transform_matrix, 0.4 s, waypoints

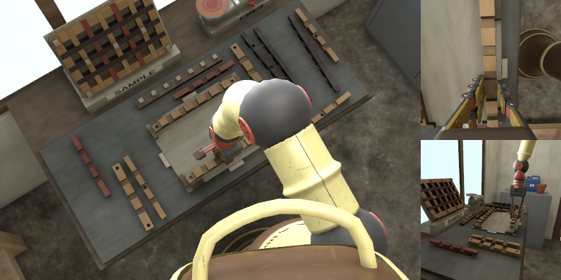R 422 158 84, 0 1 -100, -91 -41 -1, 23. Camera 73 235 1479, 28 -3 -96, -15 -99 -1
matrix: 0.414 -0.910 0.001 0.422 -0.910 -0.414 0.011 0.158 -0.009 -0.006 -1.000 0.084; gripper: 0.023

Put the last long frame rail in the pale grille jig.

matrix: 0.413 -0.911 0.006 0.422 -0.911 -0.413 0.003 0.158 0.000 -0.007 -1.000 0.072; gripper: 0.000
